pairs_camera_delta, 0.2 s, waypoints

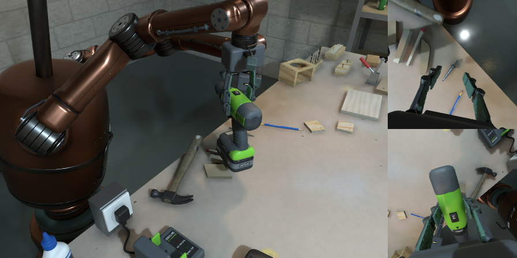R 124 -68 875, 0 79 61, -93 22 -28, 56. L 173 -56 1171, -6 80 59, 16 -58 80, 66. Camera 722, -2 -81 -58

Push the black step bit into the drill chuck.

R: position x=-1 y=-4 z=-3 rotation rx=+0.1 ry=+0.0 rz=-0.1 grip=-9 | L: position x=+0 y=+6 z=+6 rotation rx=+0.3 ry=+12.9 rz=+8.6
